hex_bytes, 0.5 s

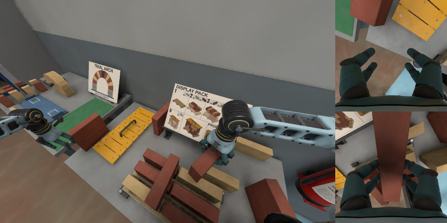R 184 441 200, 1 100 0, 64 -1 -77, 43, tips 19 -28 130, 19 31 131, -19 30 131, -19 -29 131. L -554 548 295, 0 100 0, 100 0 -7, 66, tips 19 41 131, 19 -41 131, -19 -41 131, -19 41 131. Base. Camera 780, 0 71 70, 100 0 0

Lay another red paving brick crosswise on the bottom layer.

3166F99E77F680345FC028008008008008008008008008008008008007FD7F880480080080069A800800800800800800800800800800800800800800800
